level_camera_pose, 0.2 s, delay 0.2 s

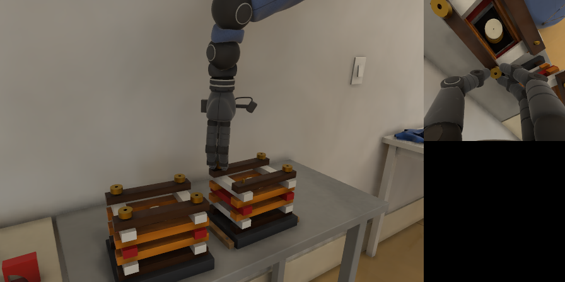R 26 279 714, 0 100 0, -16 0 -99, 15, tips 0 -20 177, 15 19 178, -15 17 178. Base. Camera 456, 1 31 95, 100 -2 0
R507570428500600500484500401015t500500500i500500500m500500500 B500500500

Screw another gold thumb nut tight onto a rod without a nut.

R507570428499600500457500410000t500530486i500478491m500481491
